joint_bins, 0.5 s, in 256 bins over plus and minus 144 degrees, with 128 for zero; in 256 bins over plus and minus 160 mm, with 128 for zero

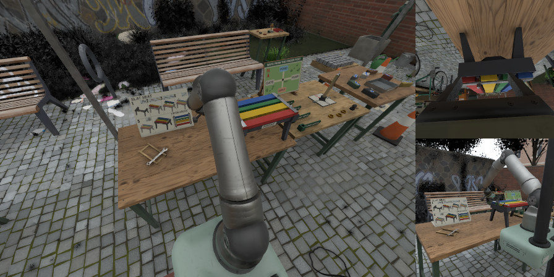R joints 7 42 2 92 -59 59 -56, 601 -211 274, -1 -72 -70, 100 -2 0, 100. Torso joints 572. Camera 5 121 861, 62 -25 -75, -37 -93 0

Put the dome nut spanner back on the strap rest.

done
